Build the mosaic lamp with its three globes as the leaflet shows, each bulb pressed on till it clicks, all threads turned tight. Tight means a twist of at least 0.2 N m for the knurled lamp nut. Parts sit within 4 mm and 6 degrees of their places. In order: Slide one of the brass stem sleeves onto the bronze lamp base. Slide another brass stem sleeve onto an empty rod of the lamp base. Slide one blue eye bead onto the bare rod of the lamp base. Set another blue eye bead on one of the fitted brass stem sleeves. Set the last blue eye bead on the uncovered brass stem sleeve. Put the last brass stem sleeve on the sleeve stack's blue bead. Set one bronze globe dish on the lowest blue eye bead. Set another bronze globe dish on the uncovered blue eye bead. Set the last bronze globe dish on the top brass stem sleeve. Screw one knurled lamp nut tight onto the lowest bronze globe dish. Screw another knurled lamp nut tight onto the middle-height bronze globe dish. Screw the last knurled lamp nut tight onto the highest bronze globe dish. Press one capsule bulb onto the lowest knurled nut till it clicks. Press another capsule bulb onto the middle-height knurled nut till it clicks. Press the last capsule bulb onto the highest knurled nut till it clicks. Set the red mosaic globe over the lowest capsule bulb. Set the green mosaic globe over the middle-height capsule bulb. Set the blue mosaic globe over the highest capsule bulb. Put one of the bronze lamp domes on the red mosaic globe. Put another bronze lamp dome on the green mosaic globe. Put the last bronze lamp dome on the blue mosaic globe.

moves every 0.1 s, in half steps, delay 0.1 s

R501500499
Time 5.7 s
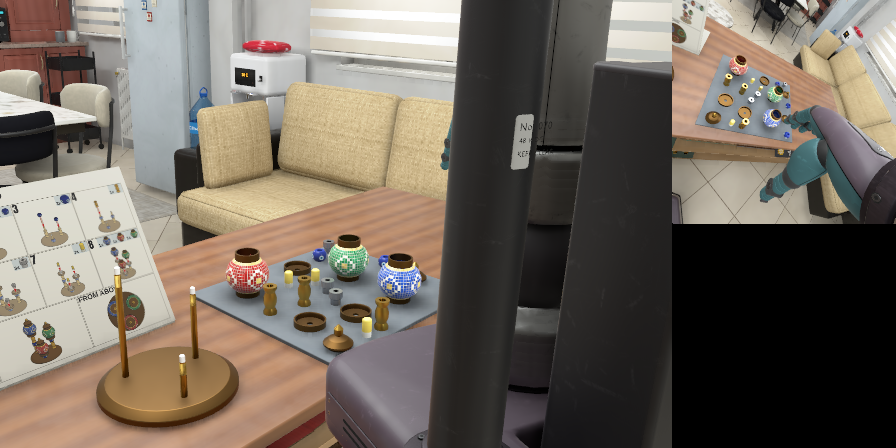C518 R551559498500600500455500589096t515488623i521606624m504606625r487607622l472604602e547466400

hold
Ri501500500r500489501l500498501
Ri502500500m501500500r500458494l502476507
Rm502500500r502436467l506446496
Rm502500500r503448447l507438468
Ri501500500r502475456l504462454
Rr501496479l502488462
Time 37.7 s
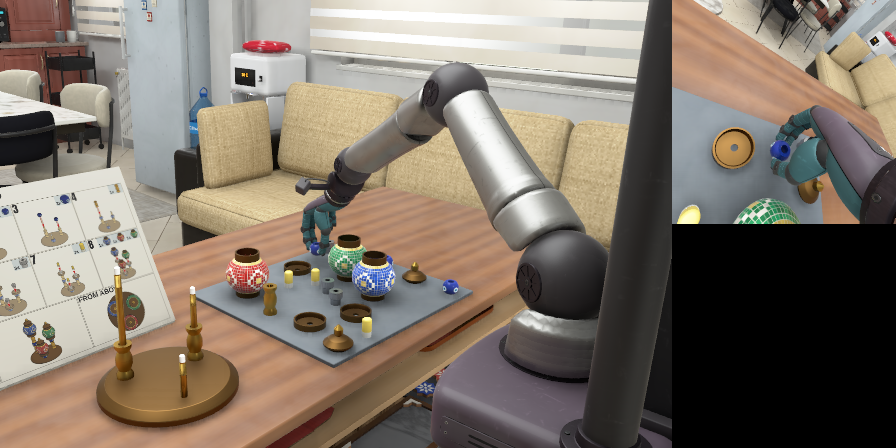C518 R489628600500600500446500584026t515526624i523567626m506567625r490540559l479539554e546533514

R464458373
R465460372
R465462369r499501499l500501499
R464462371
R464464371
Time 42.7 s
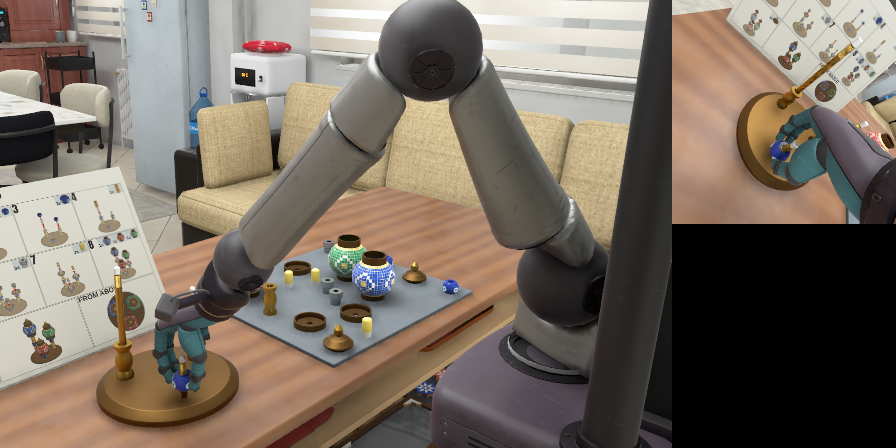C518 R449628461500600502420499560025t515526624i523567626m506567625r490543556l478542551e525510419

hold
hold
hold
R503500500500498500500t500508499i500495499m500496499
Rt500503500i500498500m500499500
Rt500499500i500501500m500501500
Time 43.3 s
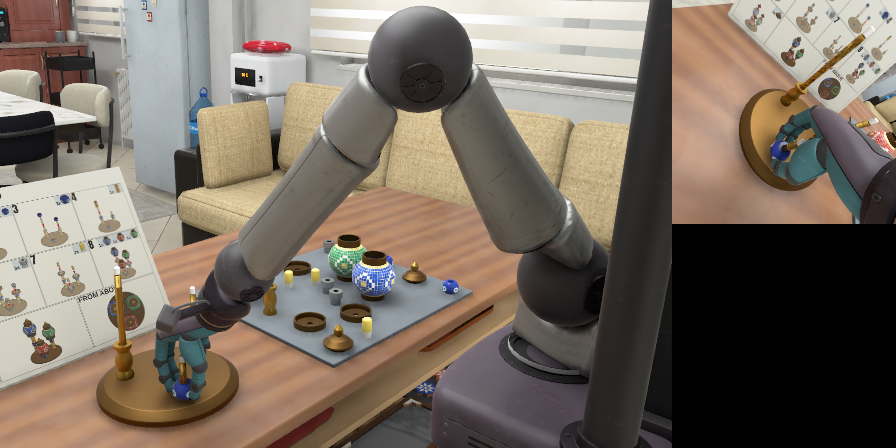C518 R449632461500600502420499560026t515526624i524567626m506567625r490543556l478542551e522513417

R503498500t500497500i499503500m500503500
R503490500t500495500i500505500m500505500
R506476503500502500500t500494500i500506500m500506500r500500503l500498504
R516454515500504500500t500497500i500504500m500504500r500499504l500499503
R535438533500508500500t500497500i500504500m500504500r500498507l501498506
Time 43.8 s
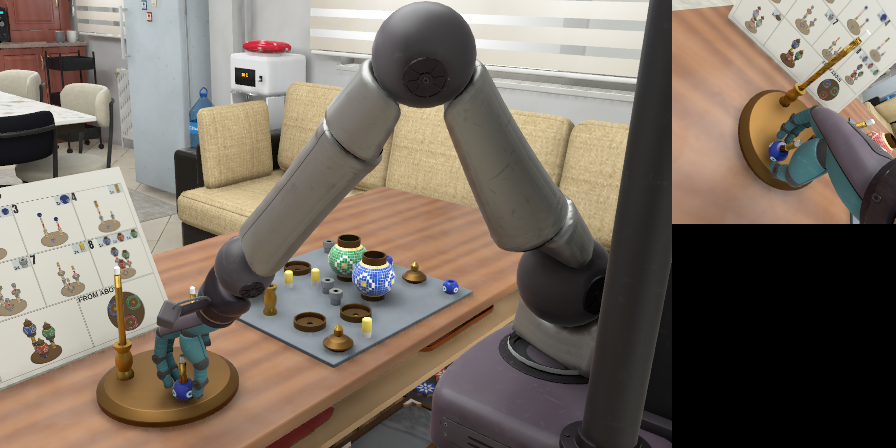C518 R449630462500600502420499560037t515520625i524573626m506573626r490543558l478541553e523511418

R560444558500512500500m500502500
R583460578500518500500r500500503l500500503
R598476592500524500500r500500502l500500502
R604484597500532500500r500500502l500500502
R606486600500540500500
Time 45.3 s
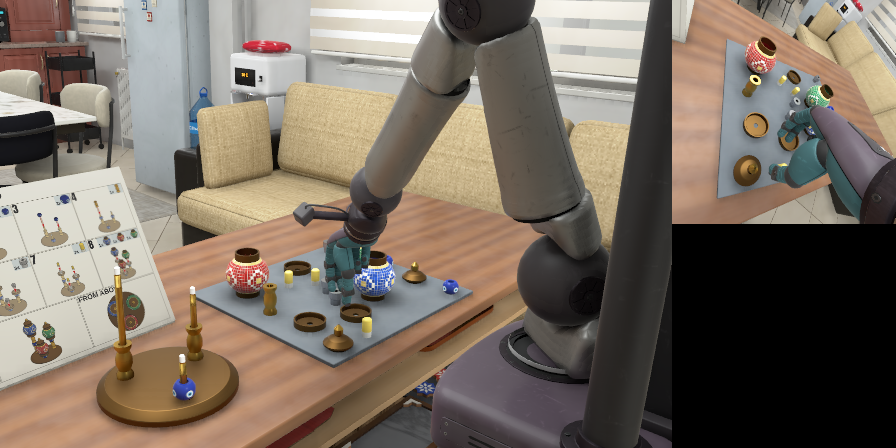C518 R506616516500600500472500596042t514518625i524576626m506575626r490540566l478539559e540498437

R575492569500496500500e549486570
R560492558500492500500e552486564
R556492551500492500500
R549492544500490500500
R542494537500490500500
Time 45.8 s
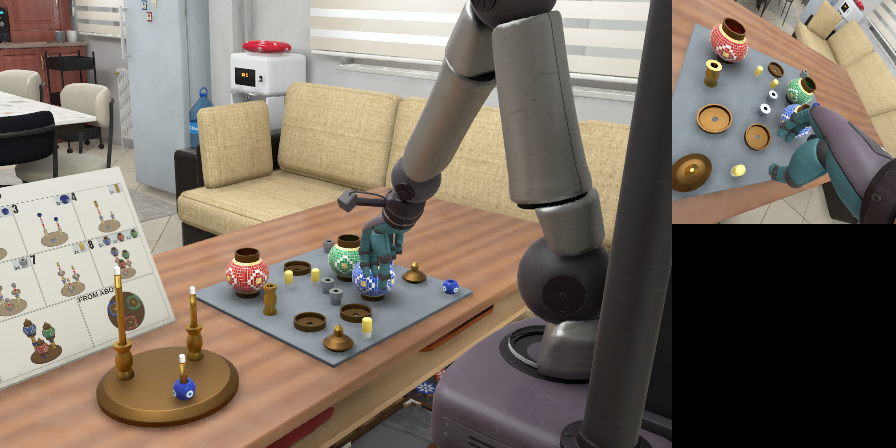C518 R520615530501600500468500595042t514518625i524576626m506575626r490540566l478539559e550495452

R537494533500490500500
R535494530501490501500
R535494530501490501500
R535494530501490501500
R535496530500488500500
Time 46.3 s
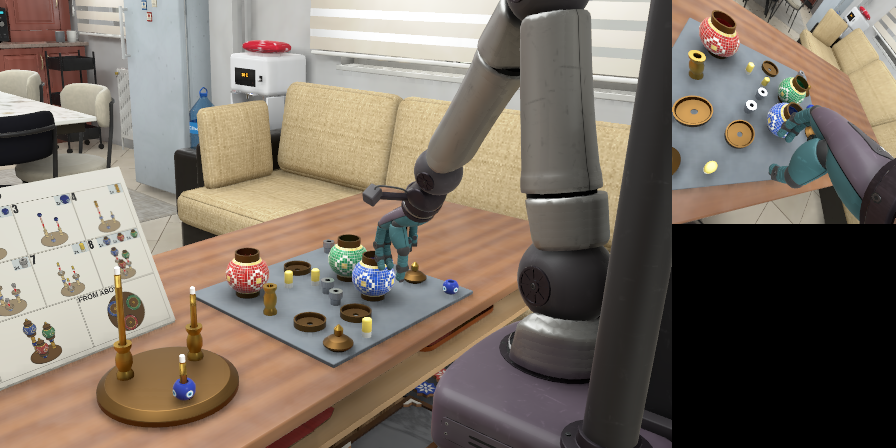C518 R527614536501600500462500592042t514518625i524576626m506575626r490540566l478539559e562494462

R535496530500488500500
R536494532500486500500
R536494532500486500500e576512534
R536494532499486501500e576516531
R535494533500486503500
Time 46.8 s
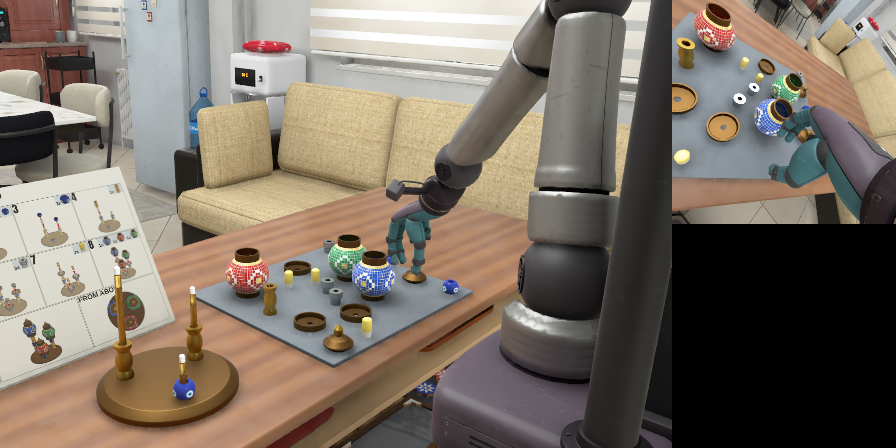C518 R535613544501600500453501588042t514518625i524576626m506575626r490540566l478539559e577495470

R542494540500482503500
R558492556501474501500e618542542
R575492569500466500500e644560547
R589498583500460500500e658584552
R596510587501458501500e655606555
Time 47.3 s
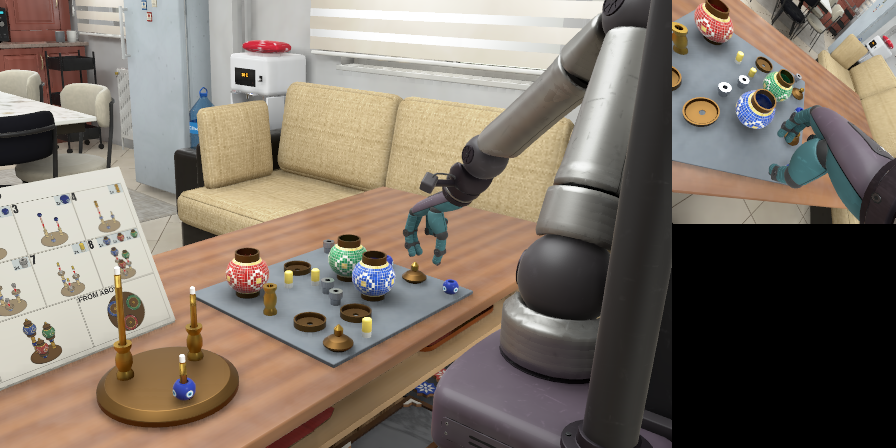C518 R545612554501600500438501578042t514518625i524576626m506575626r490540566l478539559e598501477

R585544576501462501500
R565572557501468501500
R536580532500480500500
R517566514500490500500
R504540504
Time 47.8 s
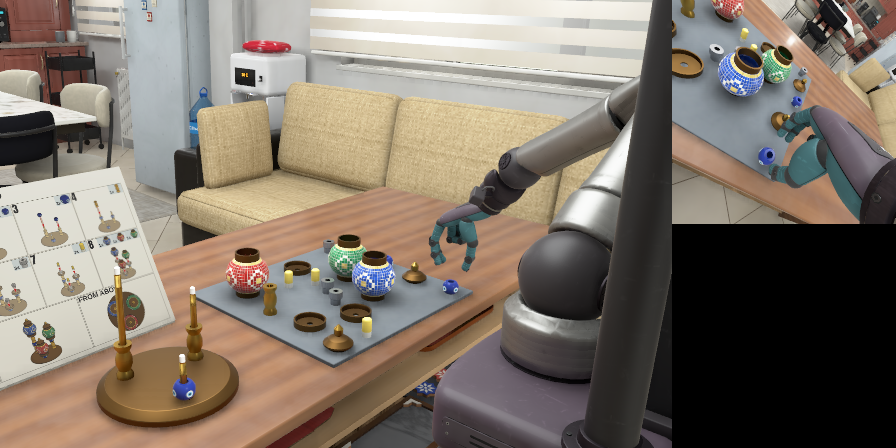C518 R559623568500600500422500562042t514518625i524576626m506575626r490540566l478539559e622523490

hold
hold
hold
R500500497
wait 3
R497498494
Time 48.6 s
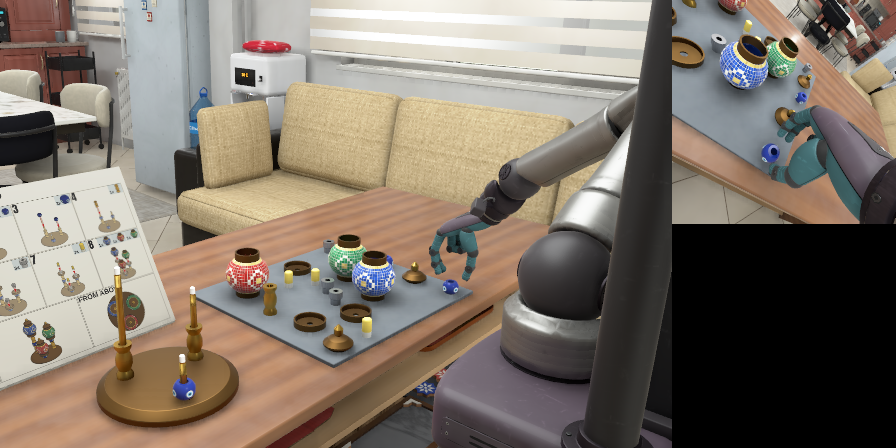C518 R560627568500600500421500562042t514518625i524576626m506575626r490540566l478539559e624526492

hold
hold
hold
hold
R499516499500498500500
R499534499t501506500i500494500m500495500
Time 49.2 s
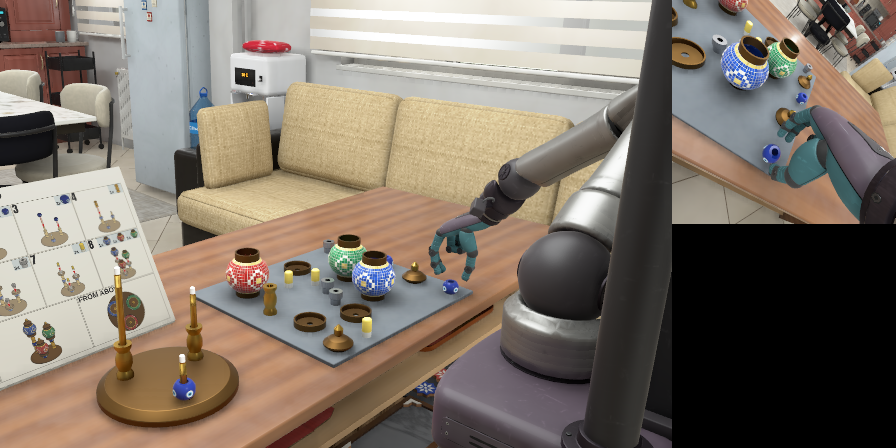C518 R559627567500600500421500562042t514518625i524576626m506575626r490540566l478539559e623526492

R500544500
R500542500i500493500m500494500
R499528499t500505500i500493500m500494500
Rt500504500i500493500m500494500
Rt500501500i500496500m500497500
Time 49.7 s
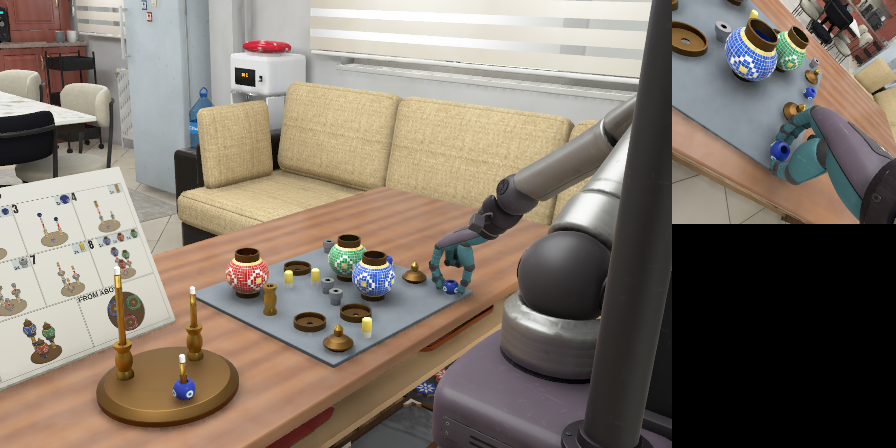C518 R559634568500600500421500561029t515524625i524568626m506569626r490540566l478539559e624530496

Rt500504499i500497499m500499499
Rt501509497i499496498m500497498r500500498l501500498
Rt501513497i499494498m500495498r500500497
R501492499l501500497
R501480499i499493498m500494498r500500497
R499452499r500500497l500500498
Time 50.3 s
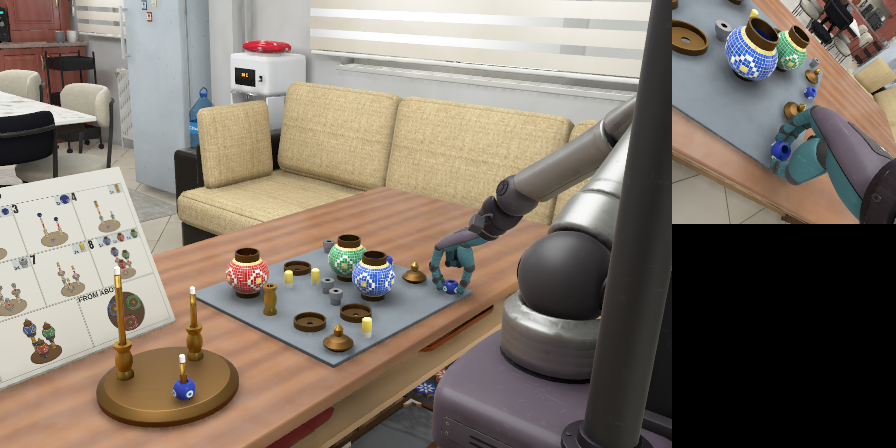C518 R559634568500600500421500561026t515526624i524566626m506567625r490540563l479539557e624530496

R497416497l500500498
R486390489r500500497l500500498
R470380477
R445394459500498500500r500501497l500501498
R418420441
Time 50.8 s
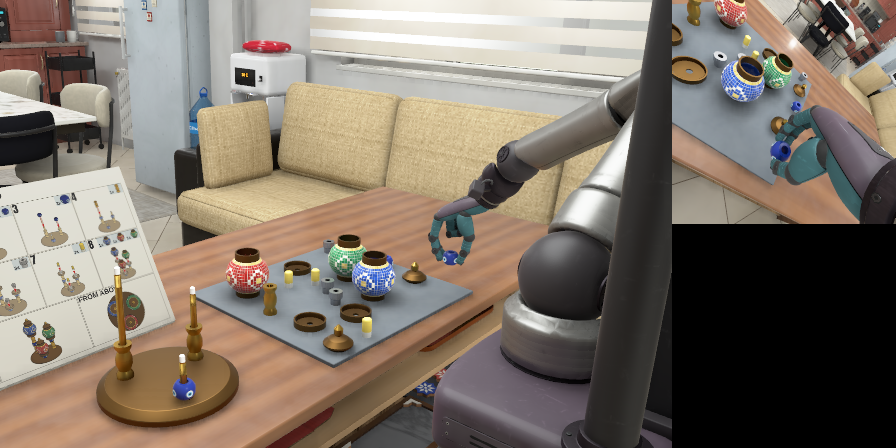C518 R557616566500600500421500561026t515526624i524566625m507567625r490540559l479540554e622521488

R400448428500496500500
R390468421r500501498l500501498
R387478419500496500500
R385482417
R384484416500496500500r499502499
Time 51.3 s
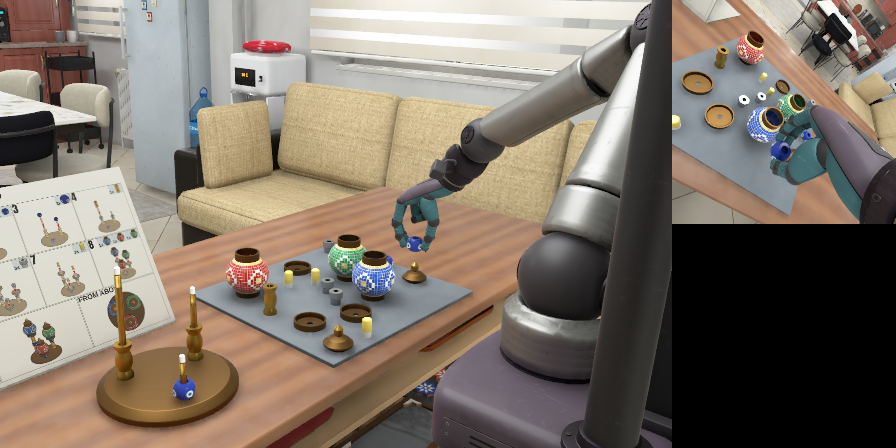C518 R536606551501600500419500559026t515526624i524566625m507567625r490541556l478541551e609508481

R384484416
R385484417499496501500
R385484417499496501500
R387484416
R385482417501496501500
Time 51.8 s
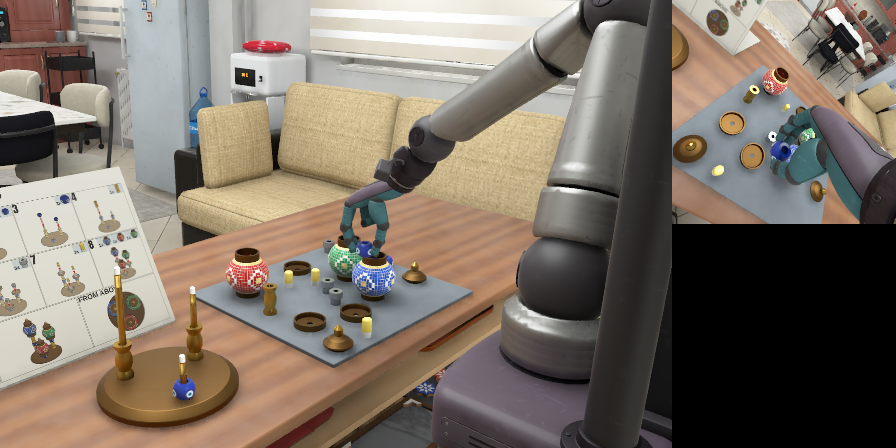C518 R511603534501600500418501557026t515526624i524566625m507567625r490543556l478541551e591499475

R385482417501496501500
R385482417501494501500
R385482417
R385482417500496500500e432494479
R384482416500496500500
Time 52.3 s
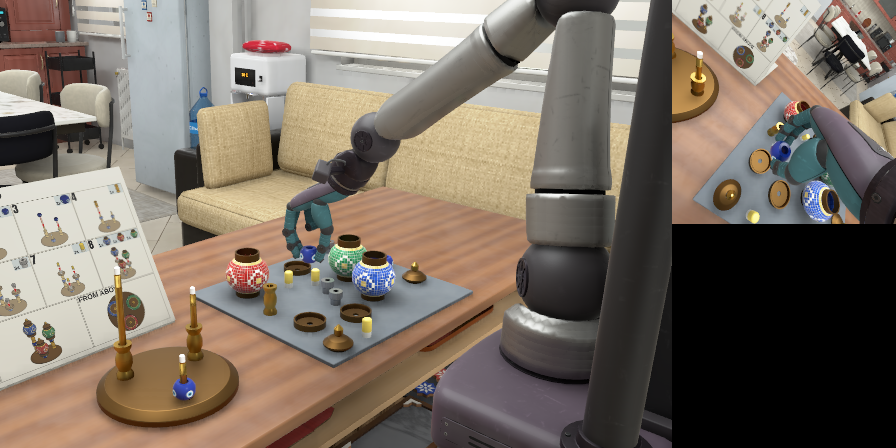C518 R488600517500600500416500555026t515526624i524566625m507567625r490543556l478541551e573494468

R385484417
R385484417500496503500
R387484416500496503500
R388484417
R390490419500498500500
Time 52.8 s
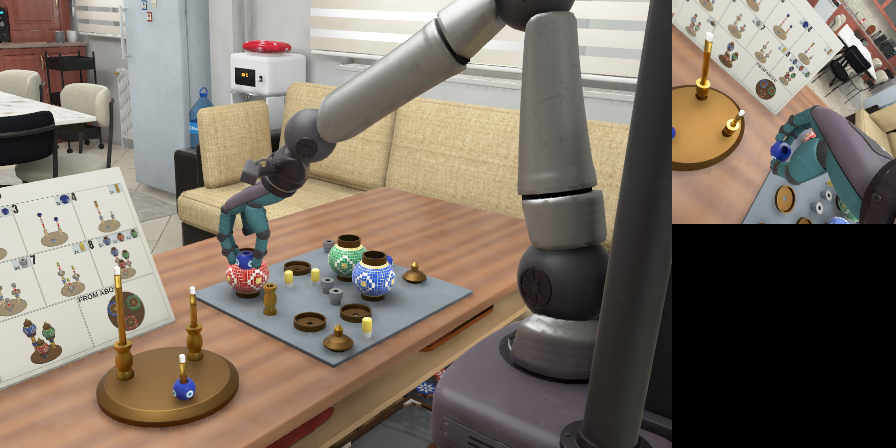C518 R463597500500600500415500552026t515526624i524566625m507567625r490543556l478541551e559495465

R408498431500498500500
R434510450
R464514471t502512497m499495499
hold
hold
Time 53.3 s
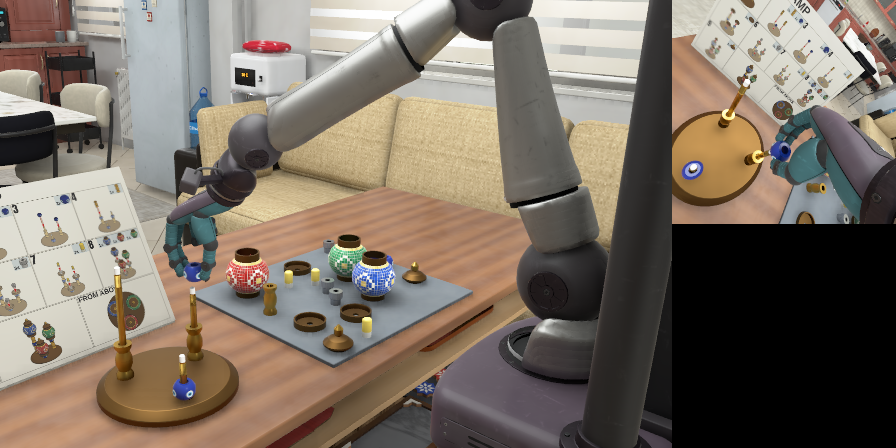C518 R448598488501600500414500552026t516526624i524566625m506567625r490543556l478541551e547498465

R501500499
hold
hold
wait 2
R506498503
hold
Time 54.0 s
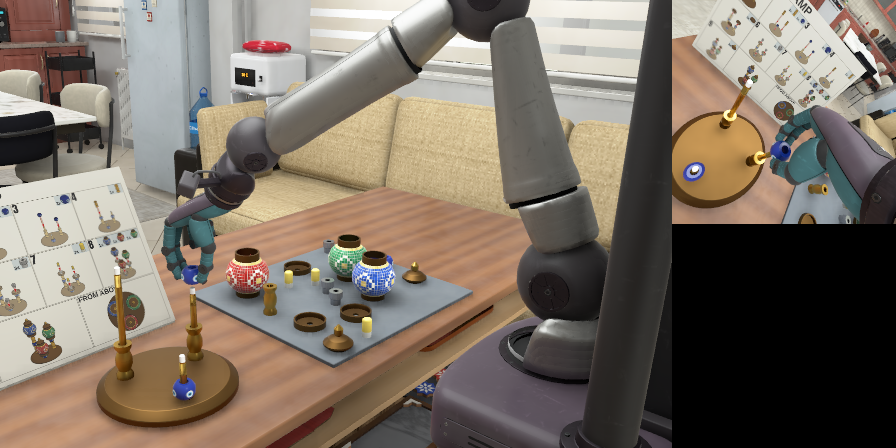C518 R447599488500600500414500551025t516526624i524566625m506567625r490543556l478541551e546498465

hold
hold
Rt500511497m501495498
hold
hold
R501500501501500501500
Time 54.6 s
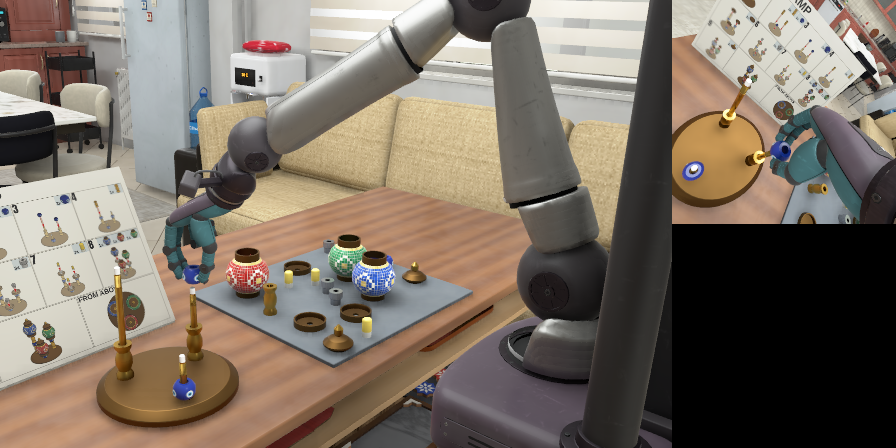C518 R448599488500600500414500552025t516526624i524566625m506567625r490543556l478541551e546498465

R500500503503500503500t499508498i499496499m500497499
R500502503504500504500
R499502504504500504500
R499504501504500504500
R499508501
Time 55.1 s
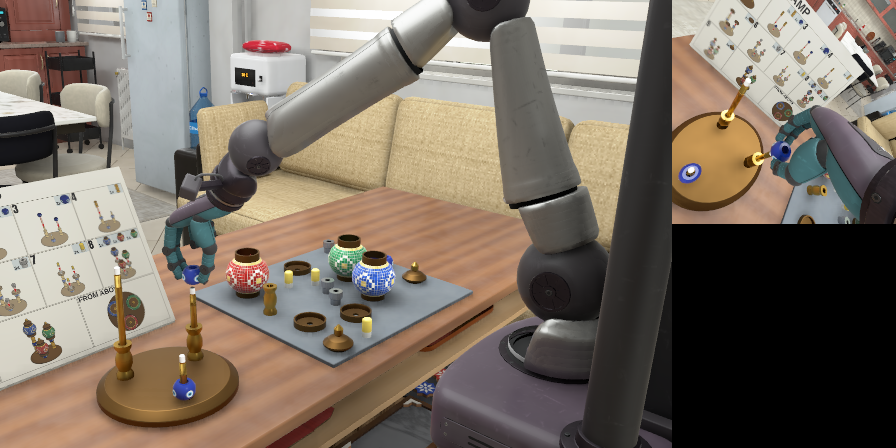C518 R447599489499600502414498551026t515526624i524566625m506567625r490543556l478541551e545498464

R501516501503500503500
R501524501
R503536500
R503550500
R503564500e456518497
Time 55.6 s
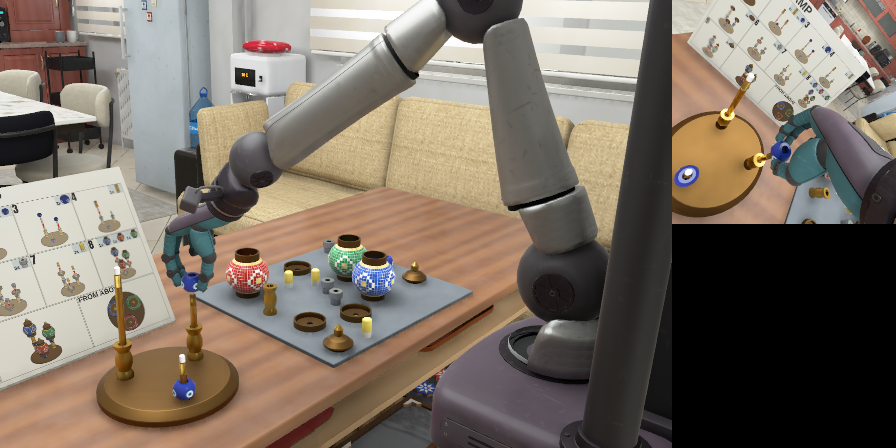C518 R447603489497600504414496551026t515526624i524566625m506567625r490543556l478541551e543499462

R503572500e447522488
R503564500
R503548500
R503526500
Rt502508498r500500501
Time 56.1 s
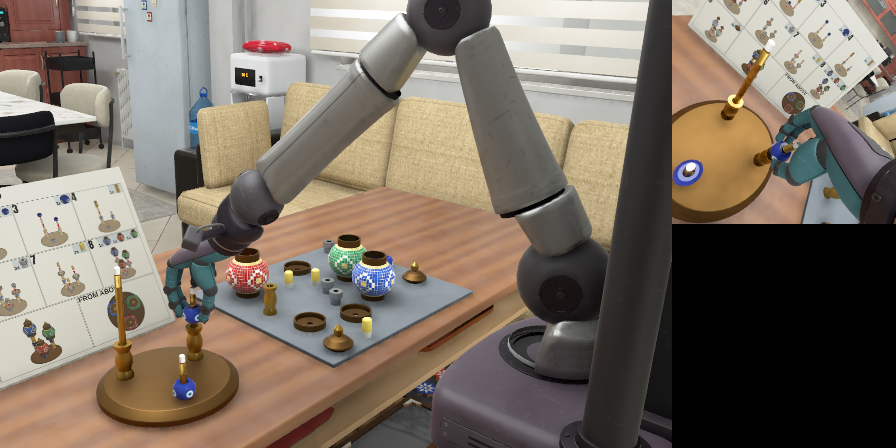C518 R447615489497600504414496551026t515525624i524566625m506567625r490543556l478541551e533502460

hold
hold
hold
Rt500504499i499498499m500498499
R501500501500498500500t499500500i500499500m500499500
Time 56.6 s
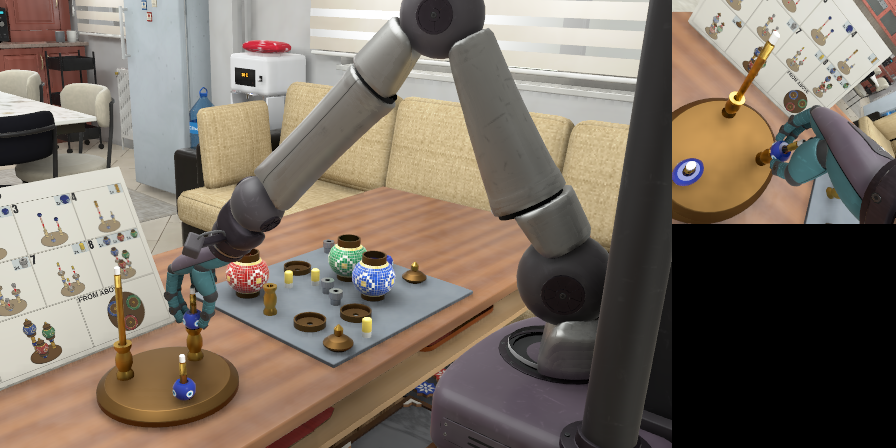C518 R447618489497600504414496551026t516526624i524566625m506567625r490543557l478541551e532503459

Rt500498500i500502500m500502500
R503498500t500496500i500504500m500505500
R503488500t500496500i500505500m500505500
R504476501500502500500i500505500m500504500
R513456515t500499500r500498503l501498502
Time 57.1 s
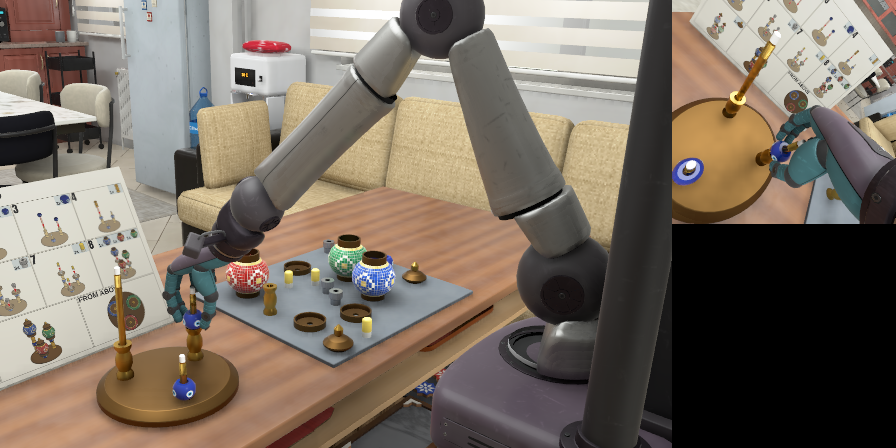C518 R447618489497600504414496551034t516522624i524570625m507571625r490543557l478541551e532503459

R526442531500502500500r500499503l501498505
R548446560499504501500t499500500r500498507l500499504
R567462584496508501500l500499503
R577480602494512503500r500499505l500500502
R581488609493514504500t500498500i500502500m500502500r500500502
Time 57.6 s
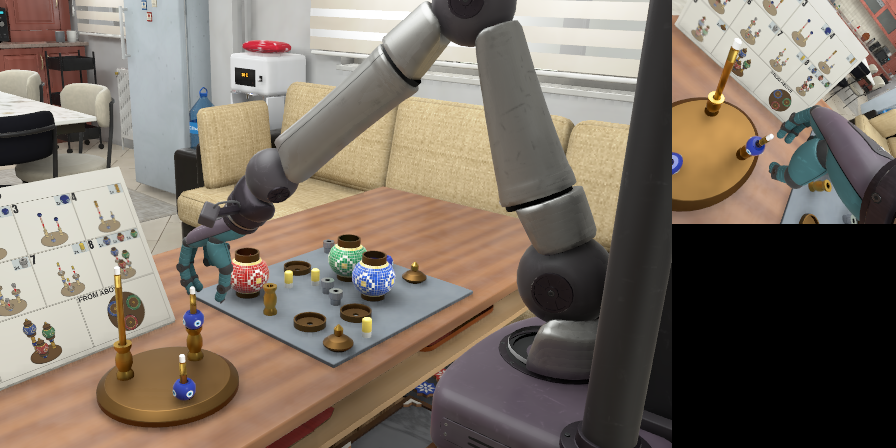C518 R453608497497600503415496553038t515520624i524573625m507573625r490540563l478539555e543499465

R585492610492514506500r500500502l501500502
R587494612490516504500
R587494612489518506500l500500502
R584494612490520507500l500500502
R586492613490520507500
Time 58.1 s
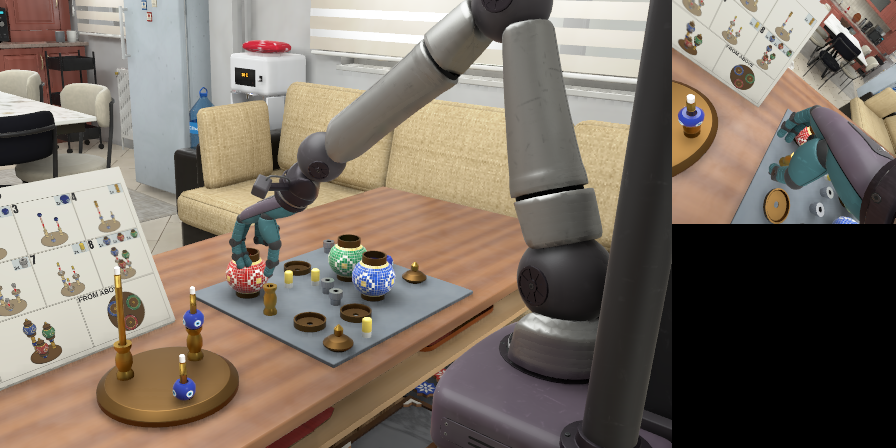C518 R468607518494600498421497561041t515519624i524575625m507575625r490540566l479539558e557499477

R587492612490520507500e583524564
R587494612490522507500e587528562
R587494612492522509500
R587494612490522510500
R585494610490522510500
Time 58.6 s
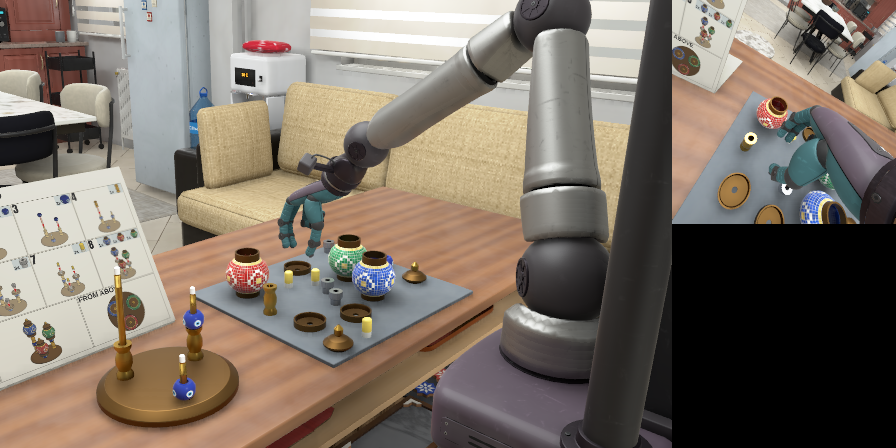C518 R486606543488599492432498573041t515519624i524575625m507575625r490540566l479539560e574504490

R587494609490522510500
R585494610492522509500
R587494609493522510500
R587494609493522510500
R587494609493520510500
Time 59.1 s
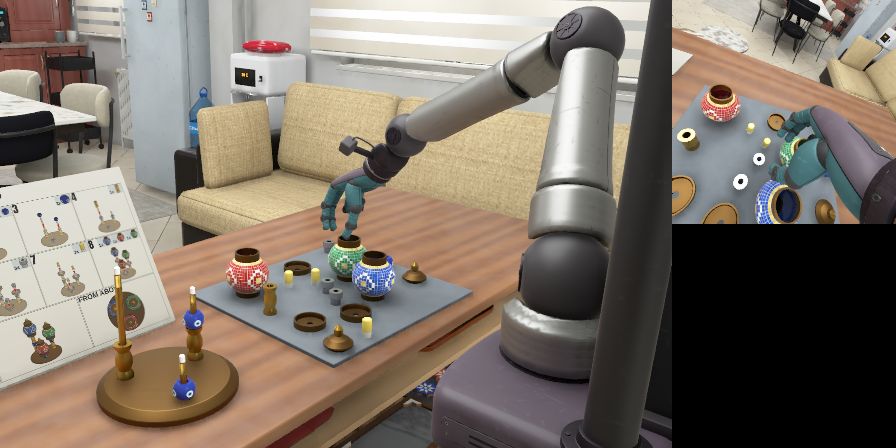C518 R503605566480597488444499583041t515519624i524575625m507575625r490540566l479539560e589513499

R584494609494520509500e556556537
R584500609494518509500e549560539
R583508605496518507500e543564539
R574536593496516507500e533570540
R562566577496514507500e525574543
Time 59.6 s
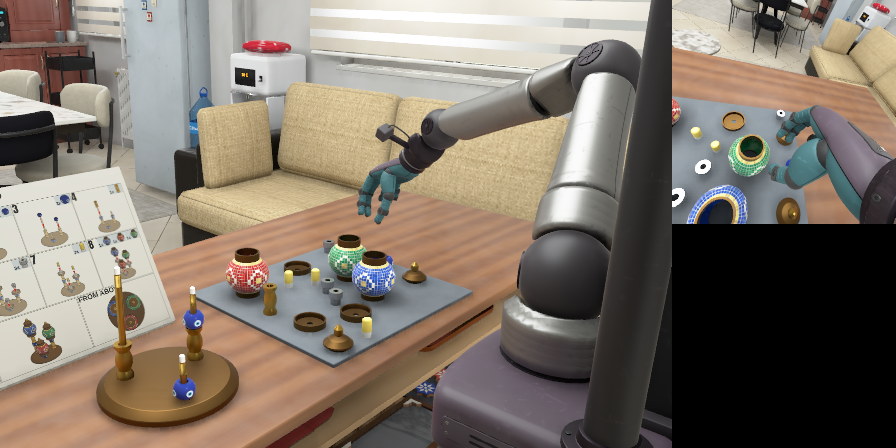C518 R520604589471595487456500590041t515519624i524575625m507575625r490540566l479539560e600524507

R543596550
R525606526500506503500
R509592508
R503568500
R500538497
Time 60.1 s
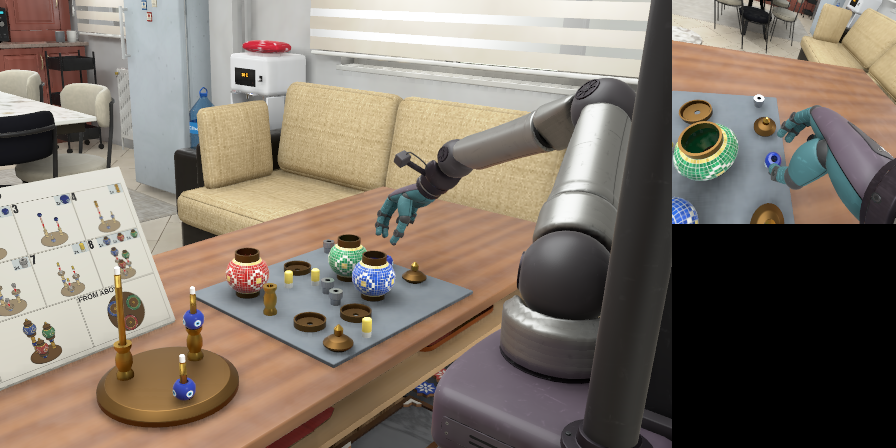C518 R529622600467594486462500593041t515519624i524575625m507575625r490540566l479539560e604538515

hold
hold
R500500497
hold
hold
hold
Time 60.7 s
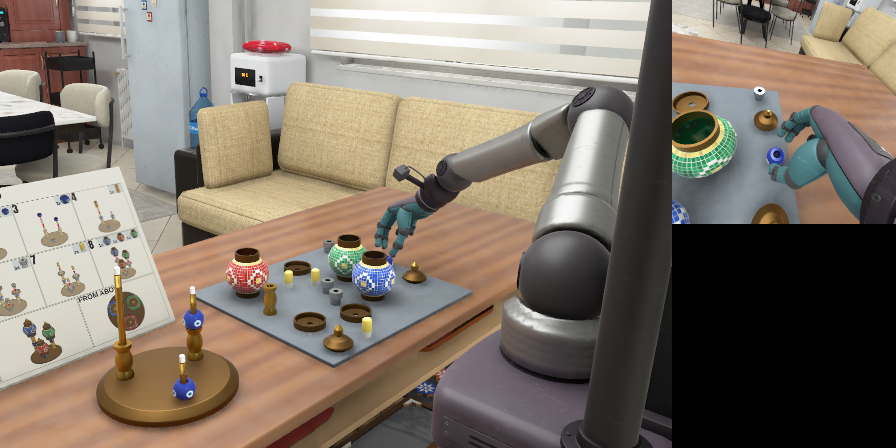C518 R529627600467594487463500593041t515519624i524575625m507575625r490540566l479539560e603541517

hold
R499498496
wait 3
R500514494
R500530494499500501500t500504501i500495500m500495500
R500542494
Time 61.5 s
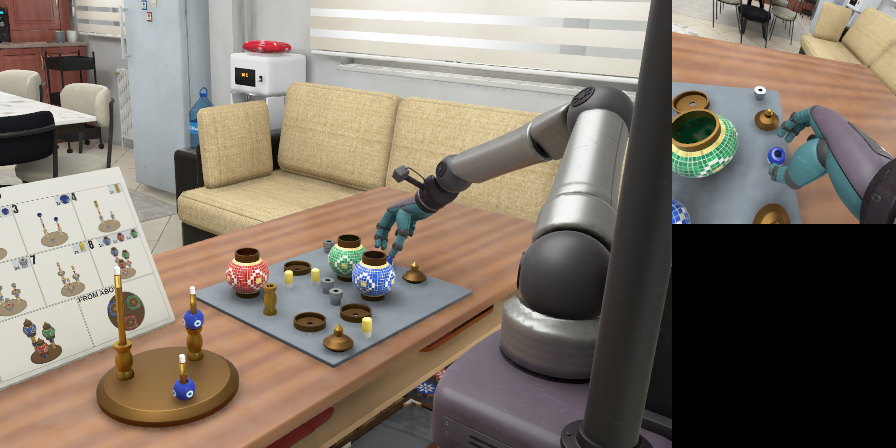C518 R528627600467594487463500593041t515519624i524575625m507575625r490540566l479539560e603541517

R500538497t500504500i500495500m500495500
R500526497t500505500i500495500m500495500
Rt500505500i500495500m500495500
Ri500495500m500494500
Rt500501500i500499500m500499500
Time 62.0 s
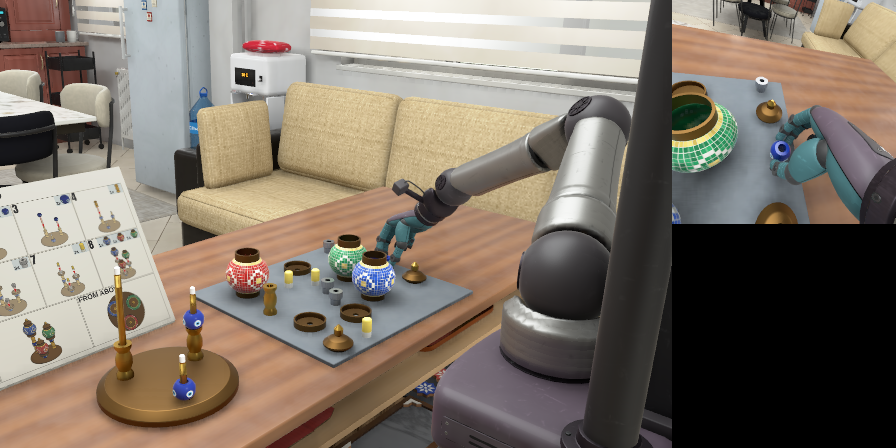C518 R528634600467593487463500593028t515525625i524567626m507568626r490540566l479539560e603545519

Rt500505498i499498499m500497498
Rt500510498i499496499m499496498r500500497l500500498
R500494497t501513497i499495499m499494498l501500497
R501480499r500500497
R501454499i499494498m500493498r500500497l501501497
R500418497r500500497
